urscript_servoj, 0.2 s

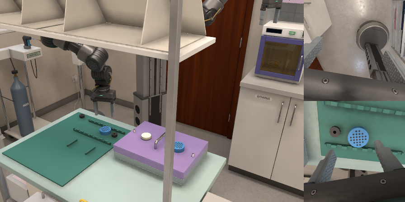R joints 85 96 -116 137 -67 -22 -9, 209 -486 125, 1 0 -100, -71 -70 -1, 71. L joints -12 140 26 114 -72 47 139, 398 411 512, 0 0 -100, 0 -100 0, 110. Torso joints 927. Base. Camera 1315 -957 760, -75 50 -43, 55 83 1
servoj([1.4749, 1.6764, -2.0209, 2.3901, -1.1657, -0.3842, -0.1490]) # right
rq_move(91) # right
servoj([-0.2014, 2.4412, 0.4603, 1.9895, -1.2570, 0.8128, 2.4290]) # left
rq_move(0) # left
set_torso([0.927])
set_base([0.000, 0.000, 0.0000])

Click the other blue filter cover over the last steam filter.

servoj([1.4119, 1.6592, -2.0999, 2.3631, -1.0421, -0.4547, -0.1994]) # right
servoj([-0.2071, 2.4438, 0.4605, 1.9848, -1.2552, 0.8118, 2.4279]) # left
set_base([0.000, 0.000, 0.0001])
